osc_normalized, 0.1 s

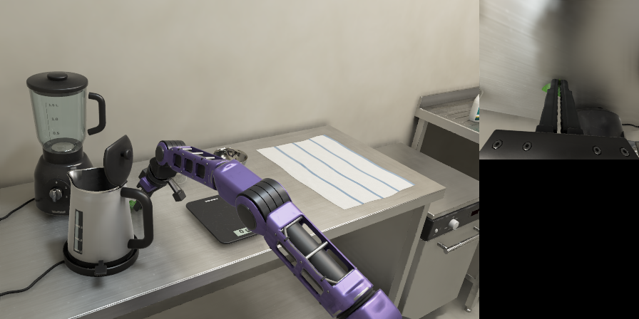R 677 -460 16, 45 -21 -87, 41 91 -2, 4. Camera 233 647 775, 14 -88 -45, -98 -20 9

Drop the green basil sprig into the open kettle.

[-0.012, 0.009, 0.093, -0.044, -0.037, 0.078, 0.83]
